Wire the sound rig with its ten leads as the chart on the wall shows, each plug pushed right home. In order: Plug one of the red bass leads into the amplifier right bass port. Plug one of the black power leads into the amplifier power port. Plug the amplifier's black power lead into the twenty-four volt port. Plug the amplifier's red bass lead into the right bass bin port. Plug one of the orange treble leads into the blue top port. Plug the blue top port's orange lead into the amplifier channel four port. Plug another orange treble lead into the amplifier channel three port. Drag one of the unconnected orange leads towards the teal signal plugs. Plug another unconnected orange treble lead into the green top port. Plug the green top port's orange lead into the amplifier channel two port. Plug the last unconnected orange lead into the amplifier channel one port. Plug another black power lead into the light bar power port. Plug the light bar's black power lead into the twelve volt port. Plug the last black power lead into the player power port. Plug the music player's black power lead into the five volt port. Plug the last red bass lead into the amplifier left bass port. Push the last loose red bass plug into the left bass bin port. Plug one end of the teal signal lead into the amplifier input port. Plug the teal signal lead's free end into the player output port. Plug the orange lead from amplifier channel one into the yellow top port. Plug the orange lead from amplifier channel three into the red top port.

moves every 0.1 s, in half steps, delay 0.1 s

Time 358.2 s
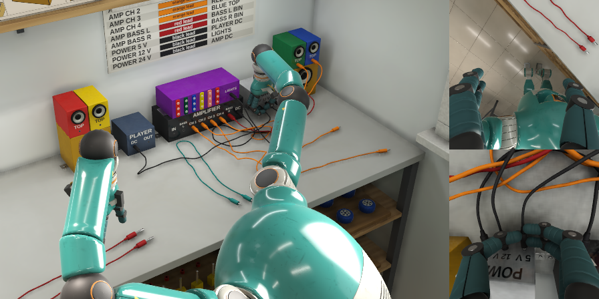C534 R539802759507599515417514446003t500488630i512507631m488510631e554745678 L441743525500600500528500596126t500575645i512426647m488426647e444718459

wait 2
R505506497
R510506490
R513504485
R511502485t500514491i500489493m500488493
R504500491t500511493i500491495m500490495
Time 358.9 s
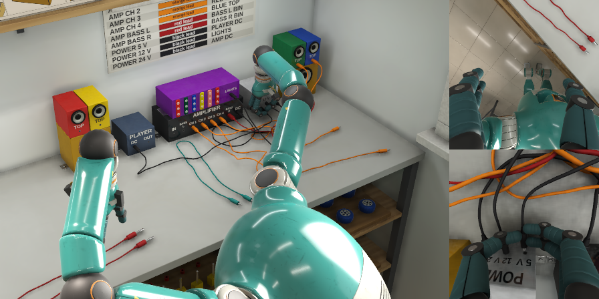C534 R541802757508599515417514446003t500488630i512507631m488510631e557744677 L441743526500600500528500596126t500575645i512426647m488426647e444718459

R501500496
hold
hold
hold
hold
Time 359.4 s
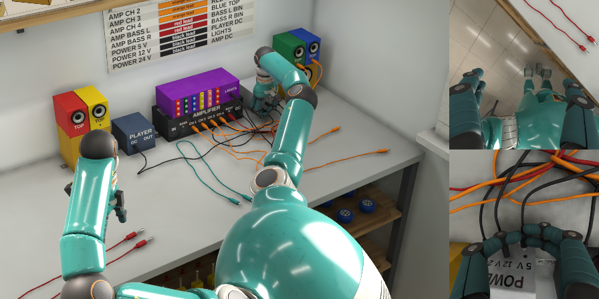C534 R541803756507599514417514446003t500488630i512507631m488510631e559743676 L441743526500600500528500596126t500575645i512426647m488426647e444718459

hold
hold
R497498505498500500500
R496496509498500498500
R494496510497500497500
